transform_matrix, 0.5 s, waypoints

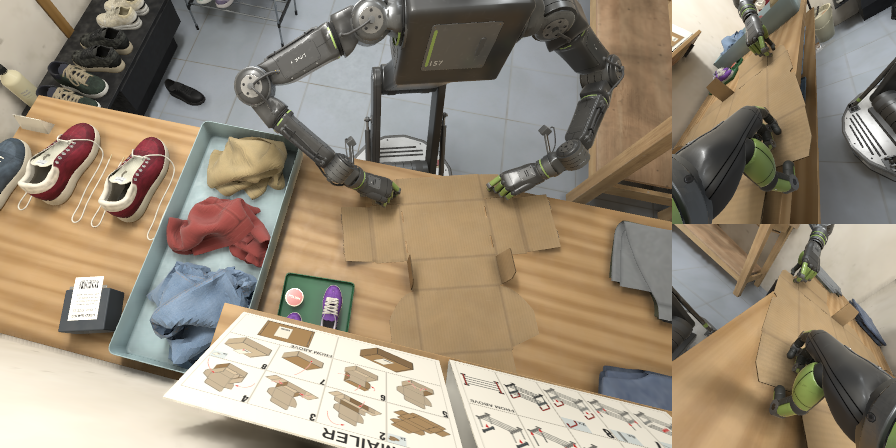R 325 -183 0, 2 11 -99, 17 98 11, 29, tips 15 16 107, 16 76 107, 6 44 74, -10 41 66, -21 39 60. L 322 195 -2, 1 -9 -100, -17 98 -9, 29, tips 16 -16 107, 16 -77 108, 6 -43 75, -10 -40 66, -22 -39 60. Base. Camera 802 -332 1078, -34 1 -94, 6 100 -1
right matrix: -0.985 0.168 0.024 0.325 0.170 0.980 0.105 -0.183 -0.006 0.108 -0.994 0.000; gripper: 0.029; thumb: 0.015 0.016 0.107; index: 0.016 0.076 0.107; middle: 0.006 0.044 0.074; ring: -0.010 0.041 0.066; little: -0.021 0.039 0.060
left matrix: -0.985 -0.174 0.009 0.322 -0.174 0.980 -0.094 0.195 0.007 -0.094 -0.996 -0.002; gripper: 0.029; thumb: 0.016 -0.016 0.107; index: 0.016 -0.077 0.108; middle: 0.006 -0.043 0.075; ring: -0.010 -0.040 0.066; little: -0.022 -0.039 0.060
base: 0.000 0.000 0.000

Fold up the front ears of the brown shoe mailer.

right matrix: -0.985 0.173 0.020 0.324 0.174 0.978 0.115 -0.171 0.001 0.117 -0.993 0.040; gripper: 0.027; thumb: 0.016 0.018 0.106; middle: 0.006 0.044 0.075; ring: -0.010 0.040 0.066; little: -0.021 0.039 0.061
left matrix: -0.985 -0.174 0.009 0.323 -0.175 0.980 -0.098 0.182 0.008 -0.098 -0.995 0.038; gripper: 0.025; thumb: 0.016 -0.018 0.106; index: 0.016 -0.076 0.107; middle: 0.006 -0.044 0.075; little: -0.021 -0.039 0.060
base: 0.000 0.000 -0.001
